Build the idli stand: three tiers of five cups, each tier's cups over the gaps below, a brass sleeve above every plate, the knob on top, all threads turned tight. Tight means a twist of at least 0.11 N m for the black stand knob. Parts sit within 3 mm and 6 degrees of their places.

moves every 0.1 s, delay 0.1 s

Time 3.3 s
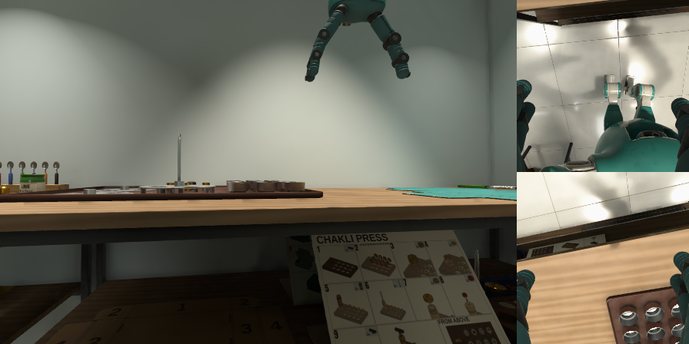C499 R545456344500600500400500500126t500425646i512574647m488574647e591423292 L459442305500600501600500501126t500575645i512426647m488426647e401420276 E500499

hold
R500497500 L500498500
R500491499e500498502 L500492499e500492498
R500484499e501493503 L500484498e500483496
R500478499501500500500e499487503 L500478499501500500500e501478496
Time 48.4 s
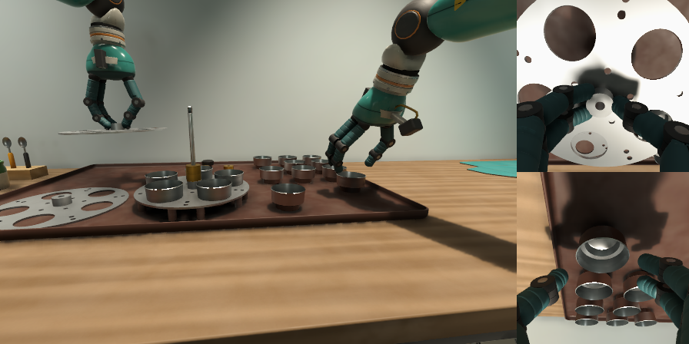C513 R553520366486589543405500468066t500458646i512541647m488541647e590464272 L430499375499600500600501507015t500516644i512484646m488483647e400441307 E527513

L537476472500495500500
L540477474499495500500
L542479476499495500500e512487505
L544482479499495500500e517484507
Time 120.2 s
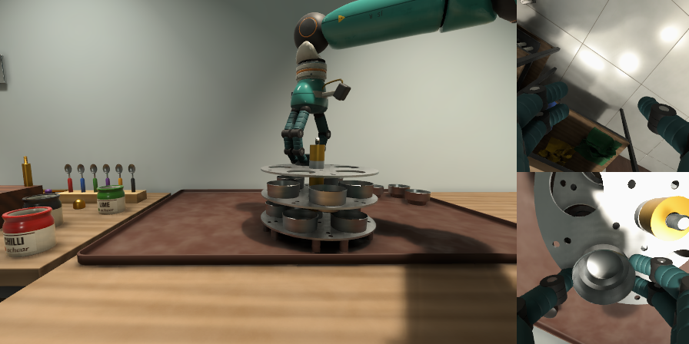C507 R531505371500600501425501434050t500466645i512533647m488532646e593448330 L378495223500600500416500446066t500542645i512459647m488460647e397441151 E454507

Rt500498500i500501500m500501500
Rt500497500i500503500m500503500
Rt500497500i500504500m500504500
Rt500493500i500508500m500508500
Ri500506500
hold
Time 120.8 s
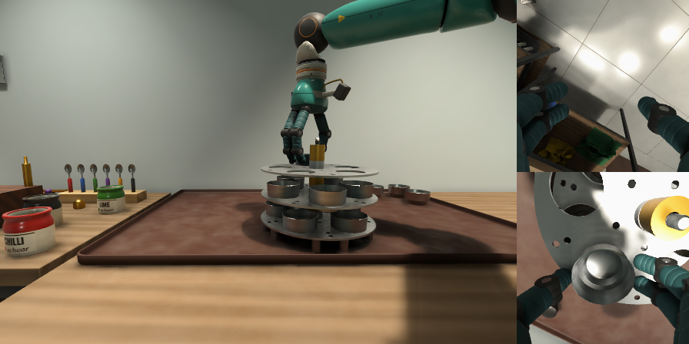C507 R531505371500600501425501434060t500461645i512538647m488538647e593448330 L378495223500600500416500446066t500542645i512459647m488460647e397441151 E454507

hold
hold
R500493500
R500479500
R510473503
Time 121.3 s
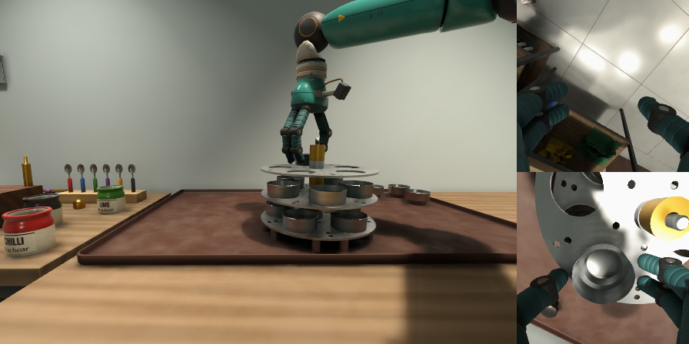C507 R531504371500600501425501434065t500458645i512540647m488541646e593448330 L378495223500600500416500446066t500542645i512459647m488460647e397441151 E454507

R528478510
R543490516e517501486
R549503518e518503485
R550511518
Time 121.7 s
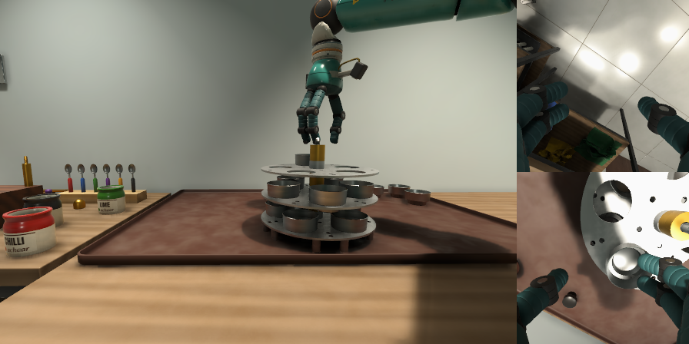C507 R541495375500600501425501434066t500458645i512540647m488541646e597447326 L378495223500600500416500446066t500542645i512459647m488460647e397441151 E454507

R550515518
R550517518
R550519518
R549520518e506504495
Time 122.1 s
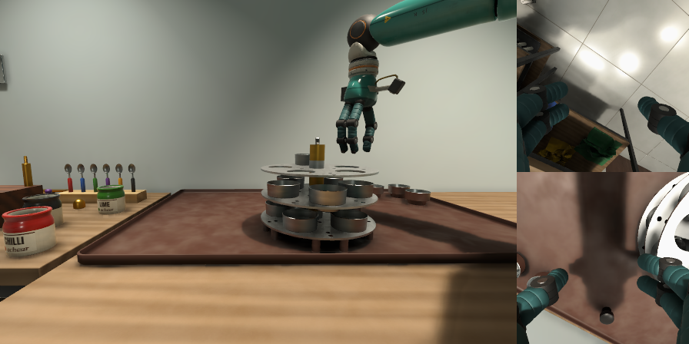C507 R563501383500600501425500434066t500458645i512540647m488541646e603447320 L378494223500600501416500446066t500542645i512459647m488460647e397441151 E454507

R548520518
R548521518
R548522517
R547522517
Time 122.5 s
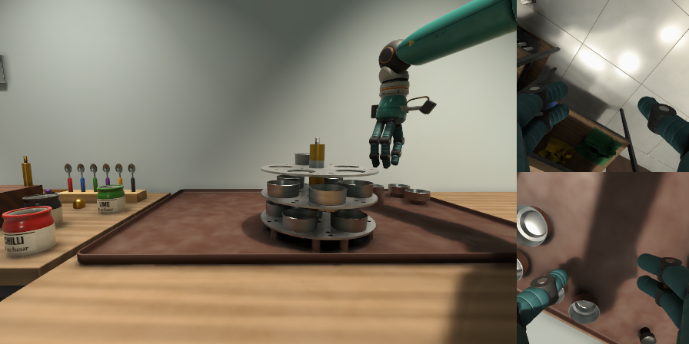C507 R585510391500600500425500434066t500458645i512540647m488541646e605448319 L378494223500600501416500446066t500542645i512459647m488460647e397441151 E454507

R547524518
R539523515500500499500
R526518510
R514511505
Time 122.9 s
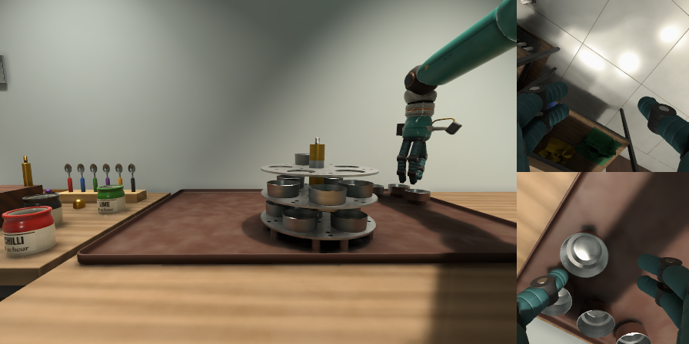C507 R605520398500600500425499434066t500458645i512540647m488541646e600450325 L378494223500600501416500446066t500542645i512459647m488460647e397441151 E454507

R506505502
R501501501
hold
hold
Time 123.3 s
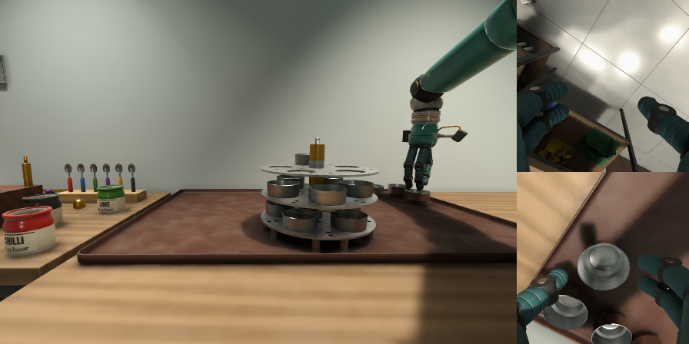C507 R609523399500600500425500434066t500458645i512540647m488541646e598451327 L378494223500600500416500446066t500542645i512459647m488460647e397441151 E454507

R499509500t500509500i500492500m500492500
R499517501t500512500i500488500m500488500
R499516501t500512500m500488500
R500510500t500503500i500497500m500498500
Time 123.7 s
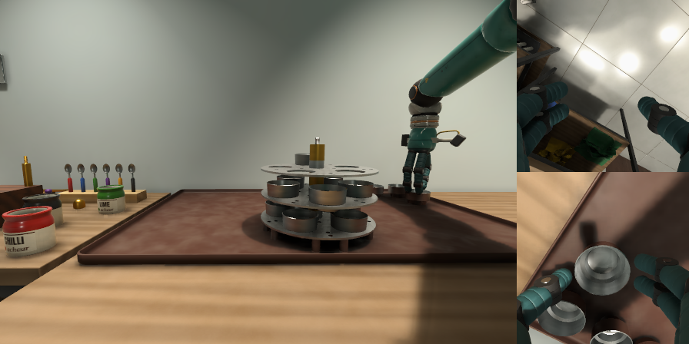C507 R608528399500600500425500434051t500466646i512533647m488533647e597452328 L378494223500600500416500446066t500542645i512459647m488460647e397441151 E454507

R500505500t500506499i500496499m500497500
Rt500510497i500493498m500494498
R500501500
R500499500t500512497i500490498m500491498
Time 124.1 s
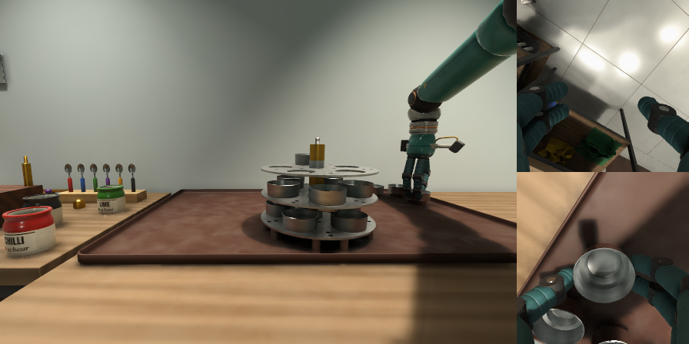C507 R608529400500600500425500434048t500467645i512533647m488532647e596452329 L378494223500600500416500446066t500542645i512459647m488460647e397441151 E454507

R499489499t500511498
R497478497
R487469489m500492499e518494481
R477464480e524494474
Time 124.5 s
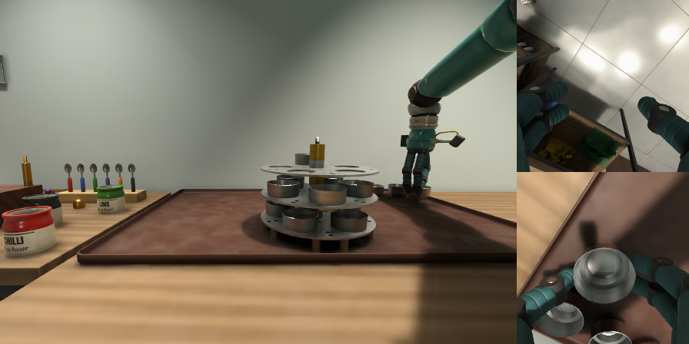C507 R607525399500600500425500434048t500467645i512532646m488532646e598451327 L378494223500600500416500446066t500542645i512459647m488460647e397441151 E454507

R471465474
R467471471
R464477469
R462481467499500501500
